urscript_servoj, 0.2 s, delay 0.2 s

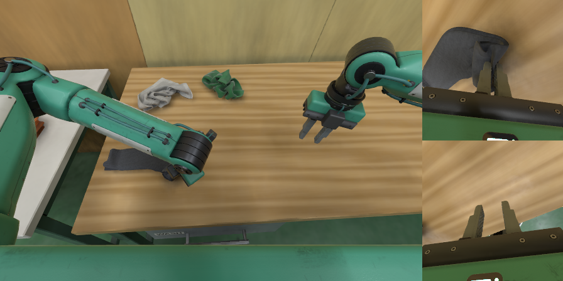R joints 99 65 -93 128 -81 88 -99, 446 -270 951, 0 9 -100, -32 -94 -8, 30. L joints 89 23 -107 131 67 -99 61, 409 94 830, 30 27 -91, -70 -59 -40, 6. Torso joints 555. Base. Head 0 52. Camera 130 -2 1338, 61 0 -79, 0 -100 0
servoj([1.7307, 1.1375, -1.6155, 2.2276, -1.4187, 1.5339, -1.7281]) # right
rq_move(185) # right
servoj([1.5596, 0.3942, -1.8639, 2.2874, 1.1618, -1.7221, 1.0597]) # left
rq_move(241) # left
set_torso([0.555])
set_base([0.000, 0.000, 0.0000])
set_head([-0.0014, 0.9074])

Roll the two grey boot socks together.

servoj([1.5502, 0.5856, -1.7105, 2.2557, 1.3766, -1.5614, 0.8972]) # left
set_base([0.000, 0.000, -0.0003])
set_head([-0.0030, 0.9074])
